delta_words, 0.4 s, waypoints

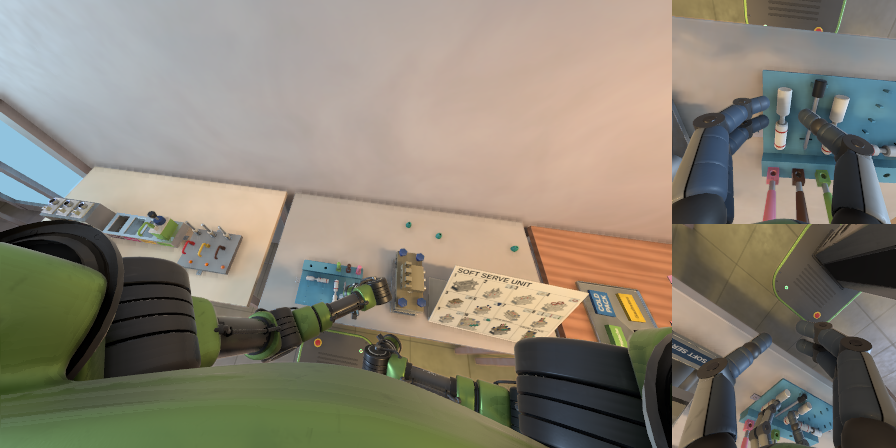R 167 947 25, 0 100 0, -82 0 -58, 26, tips 0 -22 145, 12 21 147, -12 21 146. L 70 972 198, 0 100 0, -99 0 17, 32, tips 0 25 145, 12 -24 147, -12 -24 146. Base. Camera 1022, 0 86 51, 100 0 0

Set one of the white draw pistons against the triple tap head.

R right 0t500500500i500500500m500501500 L down 33 open 1t500500500i500500500m500500500 B500500500
